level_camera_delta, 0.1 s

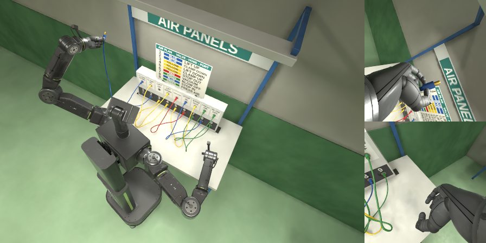R 279 1161 574, -40 78 47, 90 42 8, 14, tips 14 21 91, 14 58 91, 6 37 63, -8 34 56, -17 33 50. L -358 649 993, 93 3 37, 33 -50 -80, 4, tips 14 -27 91, 16 -48 92, 6 -38 52, -9 -37 46, -19 -35 42. Base. Camera 2212, 8 81 58, 99 -10 0

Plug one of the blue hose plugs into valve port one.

R502501499500500500501t500499500i500501500m500500500r500500500l500500499 L503499499500500500496t501489495i501512492m500500501r500500500l501500501 B504454508
